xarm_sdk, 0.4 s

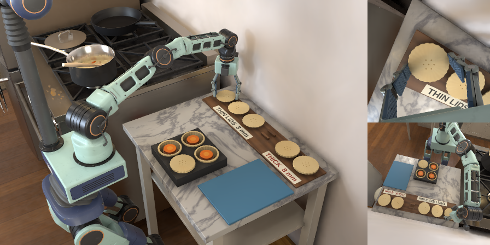R 721 128 833, 0 0 -100, 66 -76 0, 89. Base. Camera -293 -1140 1941, 41 67 -62, 83 -55 -4
arm.set_servo_cartesian([721.0, 128.2, 832.8, 180.0, -0.2, 40.9])
arm.set_gripper_position(545)
base.move(0.0, 0.0, 0.0)

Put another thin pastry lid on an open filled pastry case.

arm.set_servo_cartesian([710.4, 123.1, 875.5, 179.9, -0.2, 40.9])
arm.set_gripper_position(544)
base.move(0.0, -0.1, 0.0)
